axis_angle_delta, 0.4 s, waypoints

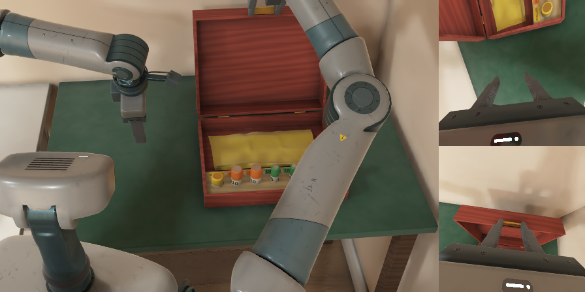R 835 -134 318, 56 19 -81, 32 -95 0, 49. L 564 90 152, 33 11 -94, -89 -30 -35, 72. Base. Camera -361 -330 1044, 70 18 -70, 24 -97 0

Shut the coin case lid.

right position: -1.1 -0.3 0.1; rotation: -0.86 -0.19 -0.48 0.2; gripper: 3.9
left position: 0.0 0.0 0.0; rotation: -0.52 0.84 0.16 0.3
base: 0.0 0.0 0.0
